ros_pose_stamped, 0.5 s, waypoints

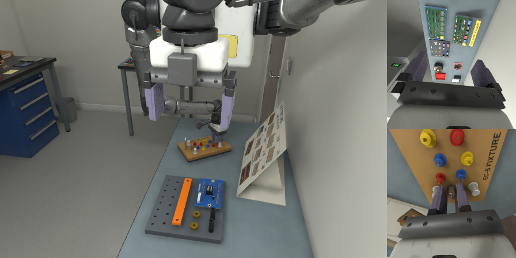R -209 13 53, 0 -1 -100, -74 -67 1, 23. L 609 89 607, 0 0 -100, 0 100 0, 94. Base. Camera 948 179 779, -84 -21 -50, -24 97 0
right_pose: {position: {x: -0.2094, y: 0.0132, z: 0.0529}, orientation: {x: 0.914, y: -0.407, z: 0.001, w: 0.003}}
right_gripper: {position: 0.0235}
left_pose: {position: {x: 0.6089, y: 0.0895, z: 0.6066}, orientation: {x: -0.001, y: 1.000, z: 0.000, w: 0.000}}
left_gripper: {position: 0.0940}
base: {forward: 0.0000, left: 0.0000, turn_left: 0.000}

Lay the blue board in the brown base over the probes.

right_pose: {position: {x: -0.2021, y: 0.0129, z: 0.0814}, orientation: {x: 0.920, y: -0.391, z: 0.003, w: -0.001}}
left_pose: {position: {x: 0.6088, y: 0.0895, z: 0.6064}, orientation: {x: 0.000, y: 1.000, z: 0.000, w: 0.000}}
